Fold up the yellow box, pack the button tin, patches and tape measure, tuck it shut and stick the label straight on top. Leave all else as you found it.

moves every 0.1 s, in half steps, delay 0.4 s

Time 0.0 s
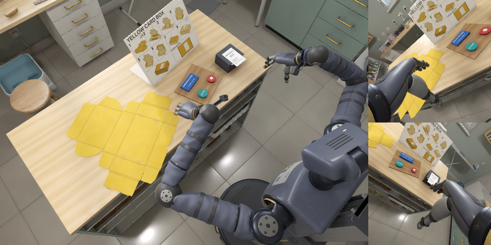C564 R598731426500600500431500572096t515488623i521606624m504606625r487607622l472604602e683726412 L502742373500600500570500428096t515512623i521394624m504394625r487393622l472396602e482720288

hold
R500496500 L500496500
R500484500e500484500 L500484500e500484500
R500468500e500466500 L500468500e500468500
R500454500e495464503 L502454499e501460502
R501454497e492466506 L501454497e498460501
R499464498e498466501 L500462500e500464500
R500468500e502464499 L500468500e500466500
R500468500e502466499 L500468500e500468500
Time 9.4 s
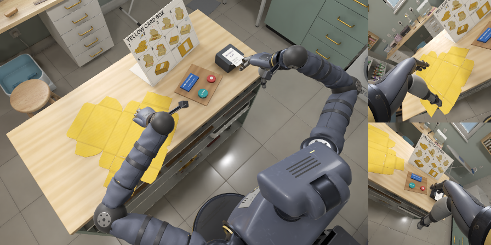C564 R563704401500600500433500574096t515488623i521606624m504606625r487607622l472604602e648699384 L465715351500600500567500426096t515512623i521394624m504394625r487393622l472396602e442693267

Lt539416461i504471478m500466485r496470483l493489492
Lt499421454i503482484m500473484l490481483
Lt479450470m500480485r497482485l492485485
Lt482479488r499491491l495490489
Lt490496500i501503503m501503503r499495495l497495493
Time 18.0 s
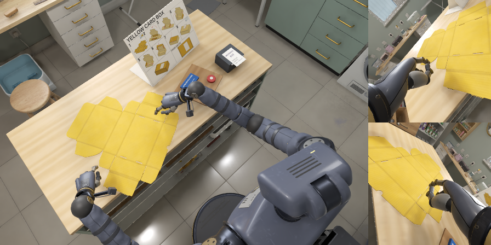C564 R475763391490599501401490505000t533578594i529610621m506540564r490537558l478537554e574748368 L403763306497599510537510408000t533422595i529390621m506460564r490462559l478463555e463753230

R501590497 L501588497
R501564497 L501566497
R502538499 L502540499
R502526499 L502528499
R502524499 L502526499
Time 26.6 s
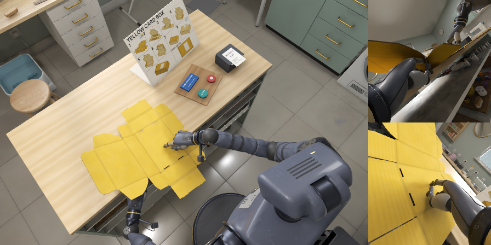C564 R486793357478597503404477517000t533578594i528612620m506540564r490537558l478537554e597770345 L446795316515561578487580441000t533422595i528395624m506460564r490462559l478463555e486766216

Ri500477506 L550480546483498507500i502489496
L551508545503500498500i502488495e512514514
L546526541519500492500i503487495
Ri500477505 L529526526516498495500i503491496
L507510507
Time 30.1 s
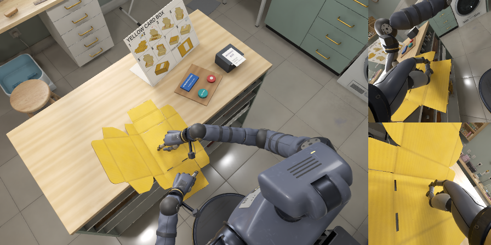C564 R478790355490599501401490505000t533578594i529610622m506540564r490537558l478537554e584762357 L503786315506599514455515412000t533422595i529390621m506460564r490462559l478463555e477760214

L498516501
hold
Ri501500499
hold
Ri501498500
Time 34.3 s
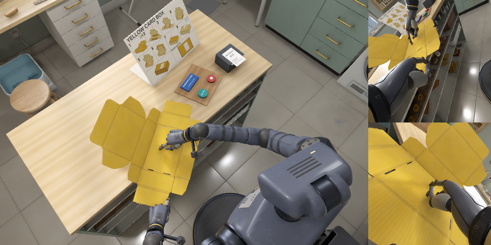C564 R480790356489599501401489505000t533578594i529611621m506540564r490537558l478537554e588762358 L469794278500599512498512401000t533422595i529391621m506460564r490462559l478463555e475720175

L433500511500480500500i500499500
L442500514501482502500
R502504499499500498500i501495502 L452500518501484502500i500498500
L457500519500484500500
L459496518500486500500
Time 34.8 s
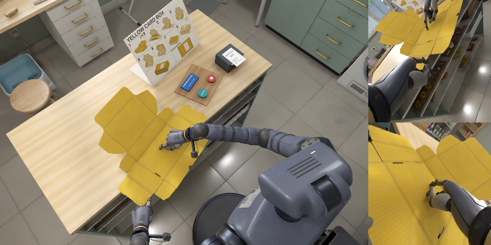C564 R480790356489599501401489505000t533578594i528610621m506540564r490537558l478537554e588762358 L451794278498599512518512402000t533422595i529391622m506460564r490462559l478463555e474722176

L478486507i499497499
L496472498
Ri500495501 L506466491
L507466493i500498499
L505478497i500498499
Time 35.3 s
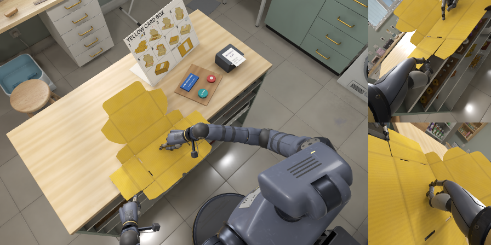C564 R480790356489599500401489505000t533578594i529610622m506540564r490537558l478537554e588762358 L440792282497599512529512405000t533422595i529390622m506460564r490462559l478463555e473728180

Li500501500
Li500502500
Li500502500
R501498502 L506502501504498502500
R503476505501494497500 L532506501523492509500
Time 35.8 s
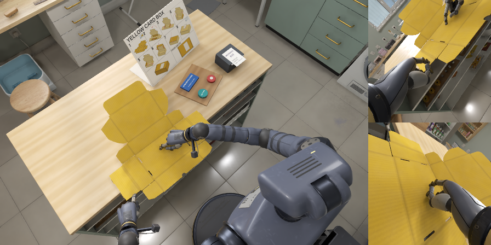C564 R480790356489599500401489505000t533578594i529609621m506540564r490537558l478537554e588762358 L441786281496599512529512405000t533422595i528389621m506460564r490462559l478463555e473723178

R506454513501488497500 L560512496544484516500
R513464527502470499500i500502500 L576516495553480522500
R519490543502454499500i500504499 L582518504555482526500
R518506553499448498500i500504499 L593526520555488526500
R515510552499450498500 L600536535557492525500
R510518537499464498500 L605542543555496526500
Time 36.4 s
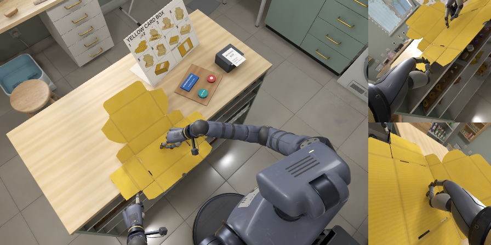C564 R481784358490599500401490497000t533578594i529605623m506540564r490537558l478537554e588758364 L449788281486593533535536413000t533422595i528390621m506460564r490462559l478463555e499738172

R507524517499480498500 L607544546550500525500
R503526505 L589550547538508518500
R501526502 L563556547525514510500
R500530500500500500500 L539560548513516506500
R500532500 L522558548506516501500
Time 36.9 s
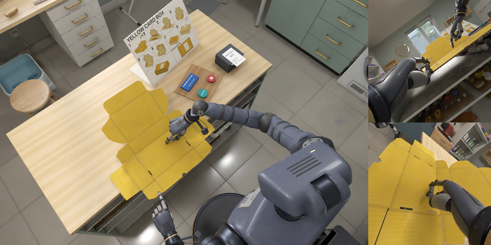C564 R486787370493600496409492458000t533578594i529610621m506540564r490537558l478537554e587751372 L475795290463559571527581447000t533422595i528390621m506460564r490462559l478463555e524751179

R500532500 L499540546502514499500
Ri499496502 L482520545500510500500
L477500537
Ri498494502 L479486526
Ri498493503 L486488514
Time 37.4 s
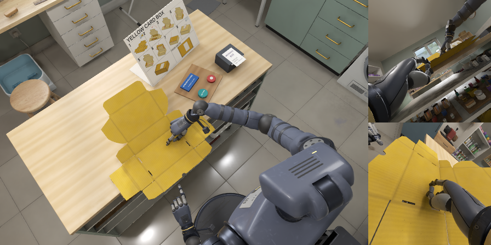C564 R486791370489599495411488456000t533578594i530613620m506540564r490537558l478537554e588752370 L489809304468542585515591460000t533422595i528390621m506460564r490462559l478463555e518763194

R501524497
Ri498493503
Ri498492503
Ri498491503
hold
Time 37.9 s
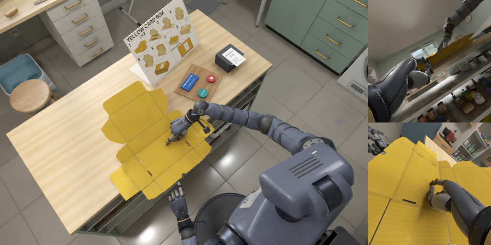C564 R486791370488599494411486457000t533578594i530614620m506540564r490537558l478537554e588752370 L485808311470542586514591460000t533422595i528390621m506460564r490462559l478463555e515765197

L497502502
L494502502i500499500
hold
Ri498491504 L497502502
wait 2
Ri498489505 L496474501496500498500i500501500
Ri497488505 L494444502489500495500
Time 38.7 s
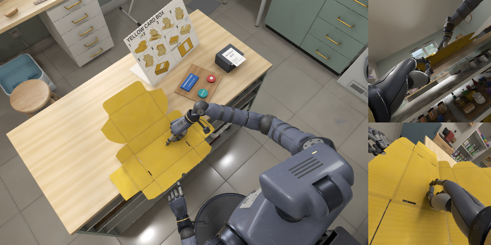C564 R486791370488599494411486457000t533578594i529613620m506540564r490537558l478537554e588752370 L485808311470542586514591460000t533422595i529390621m506460564r490462559l478463555e515765197

L489432505478498493500
Ri498487504 L483430511469498489500i500496499
L479432519461498485500
L474436527456498484500i501494498
Ri500488504 L468448535454500485500
Ri500487504 L460462541454500485500i501491497
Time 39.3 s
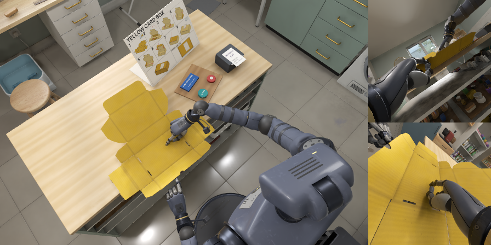C564 R485791370488599494411486457000t533578594i527612621m506540564r490537558l478537554e588752370 L483795311472557577519582446000t533422595i528397624m506460564r490462559l478463555e518760190

L455478544453498483500i501489497
L454496547452498482500i500488496
Ri502484505 L465504538464498485500i500487496
L480504520i499487495
Ri502483505 L506506494509498503500i499489495
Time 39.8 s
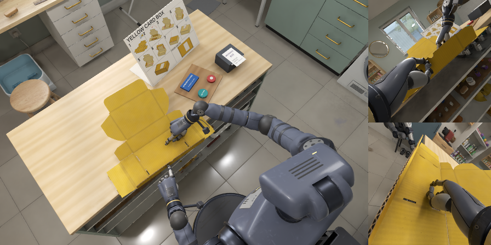C564 R485791370488599494411487457000t533578594i526613620m506540564r490537558l478537554e588752370 L475784318483587546529549418000t533422595i529397624m506460564r490462559l478463555e521770206

Ri502482505 L530508468535498513500i499492496
Ri502482505 L539506443537504512500
Ri502481505 L535508419515512504500i500499500
L512504417490524499500i500503502e432428389
Ri502480505 L478496431473536496500i500507503e374430425
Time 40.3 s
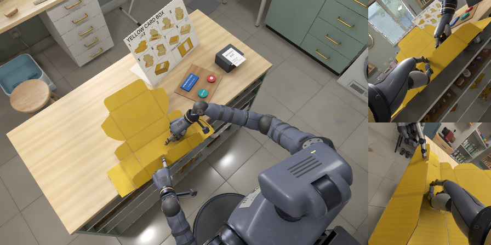C564 R485791370488599494411486457000t533578594i528613620m506540564r490537558l478537554e588752370 L474784319484589543530546416000t533422595i529382618m506460564r490462559l478463555e520771208

L450488447465544497500i500507503e338424458
Ri502480505 L435482457463548498500i500506502e330412483
L427480459464550500500e339398499
Ri502480505 L419482460465552502500e361402515
L408490463471554503500e396432535
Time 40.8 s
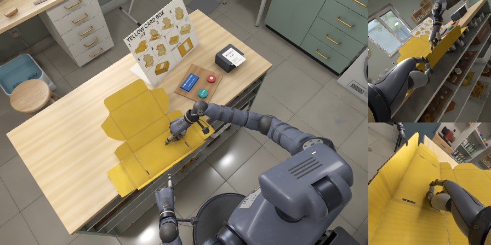C564 R485791370488599494410486458000t533578594i528611620m506540564r490537558l478537554e588752370 L474783299494593537506538408000t533422595i529387620m506460564r490462559l478463555e499751183

L395498469479556504500e424470552
Ri501479506 L412502479486546504500
L456502491494524502500
hold
Ri501479505 L500500500
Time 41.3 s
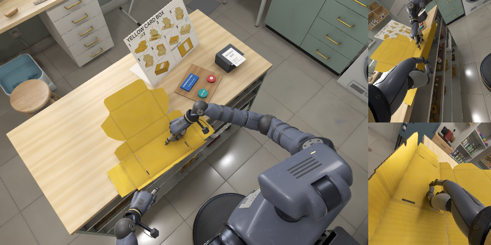C564 R484791370488599494410486458000t533578594i529611621m506540564r490537558l478537554e588752370 L451780287503600509458510410000t533422595i529390621m506460564r490462559l478463555e465732190

hold
Ri501478505 L487508506497500502500
L461522514489502505500
L444522525489504505500
L447502540493504504500
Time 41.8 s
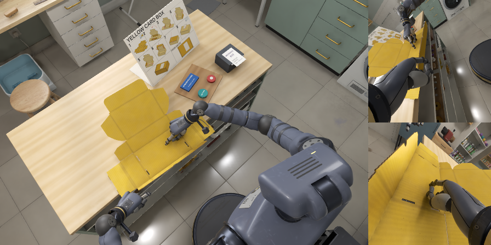C564 R484791370488599494410486458000t533578594i529611621m506540564r490537558l478537554e588752370 L446780286503600507448507415000t533422595i529390621m506460564r490462559l478463555e463732193

Ri500478505 L458486549497504502500
L466480554500506500500
L472482559501510502500
L483486564501514502500
L496488567500516500500
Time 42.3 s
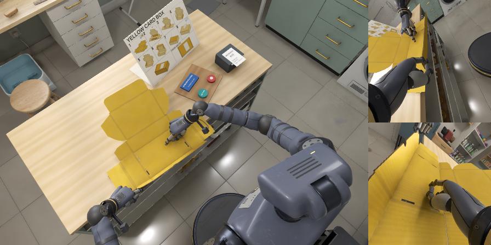C564 R484791370487599494410486458000t533578594i529610621m506540564r490537558l478537554e588752370 L434782293500600500445500416000t533422595i529390621m506460564r490462559l478463555e457737208

L511490567500518500500
L525494563500522500500i499499500
L536500558500526500500
L546506548500528500500
L555512536500528500500
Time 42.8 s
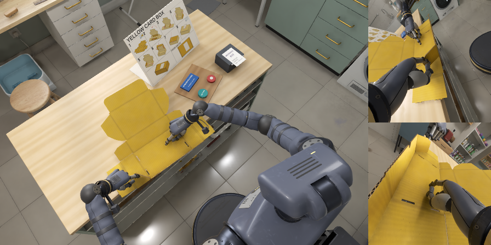C564 R484791370487599494410486458000t533578594i529610621m506540564r490537558l478537554e588752370 L431778310500600501434500425000t533422595i529391621m506460564r490462559l478463555e452740228

L558518522500528500500
L558524507500528500500
L548524500500522500500i501498499
L523514499
L490494499500494500500
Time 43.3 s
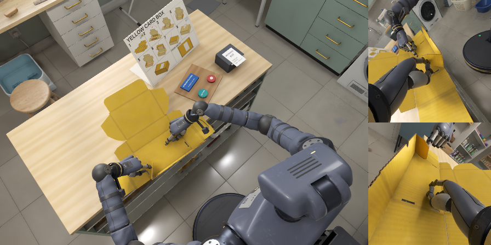C564 R484791370487599494410486458000t533578594i529610621m506540564r490537558l478537554e588752370 L444780321500600501417500445000t533422595i528391622m506460564r490462559l478463555e453742241

L453470498501476497500
L430446481504462495500
L430426455508454490500i500501500
Ri500477504 L448430450509460489500
L475464473506480494500
